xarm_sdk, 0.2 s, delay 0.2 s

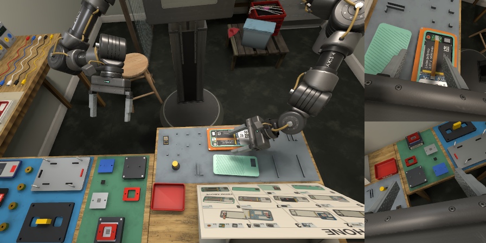R 543 -291 206, 74 -19 -64, -24 -97 1, 110. L 595 129 43, -5 -73 -68, -100 7 0, 70. Camera 874 -43 675, -52 -3 -85, 5 100 -6
right.set_servo_cartesian([543.3, -291.0, 205.7, 179.3, -49.9, -13.2])
right.set_gripper_position(846)
left.set_servo_cartesian([594.9, 128.8, 42.8, -179.6, -46.9, -94.3])
left.set_gripper_position(538)

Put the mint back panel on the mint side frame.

right.set_servo_cartesian([542.3, -291.9, 205.9, 179.4, -49.9, -13.3])
left.set_servo_cartesian([664.9, 120.4, 39.3, -177.5, -45.1, -98.4])
left.set_gripper_position(682)
